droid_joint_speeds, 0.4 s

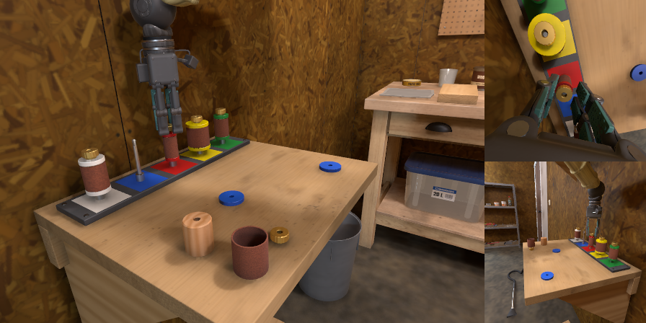R joints 127 19 6 66 -18 -61 145, 924 -420 993, 1 0 -100, -54 84 0, 35. Torso joints 603. Base. Camera 631 208 1165, 19 -91 -37, -98 -19 -4

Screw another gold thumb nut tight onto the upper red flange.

[-0.02, 0.09, 0.14, -0.01, -0.18, -0.04, -0.57, 0.69, -0.001, 0.000, 0.000, 0.000]
